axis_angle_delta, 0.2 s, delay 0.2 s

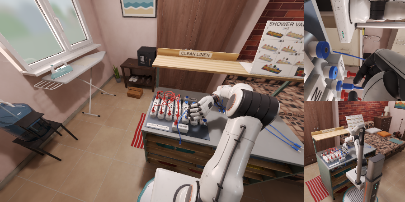R 538 45 970, 6 81 -58, -98 16 12, 7, tips 24 46 155, 25 88 157, 9 61 105, -14 57 94, -30 55 85. Base. Head 14 43. Camera 22 175 1541, 71 17 -69, 23 -97 0

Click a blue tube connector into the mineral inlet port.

position: 0.0 0.0 0.0; gripper: 0.0; thumb: 0.0 0.7 0.0; index: 0.1 -0.8 0.0; middle: 0.0 0.0 0.0; ring: 0.0 0.0 0.0; little: 0.0 0.0 0.0
base: 0.0 0.0 0.0
